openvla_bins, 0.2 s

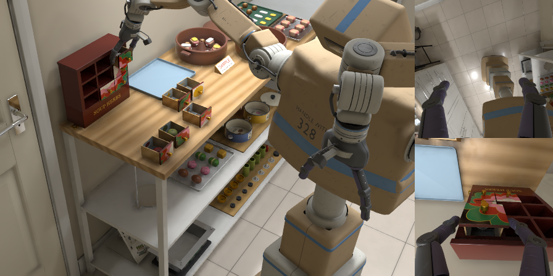R -311 -306 1869, -36 59 72, -52 51 -68, 88, tips 0 -53 146, 0 52 147. L 247 108 1004, -3 78 62, -68 -48 56, 126, tips 0 75 146, 0 -74 147. Base. Camera 1158, 4 -78 -62

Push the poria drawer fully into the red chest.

133 130 124 128 128 128 180 128 128 128 128 128 128 128 128 128 128 128 128 255 128 128 128 128 128 128 128 128 128
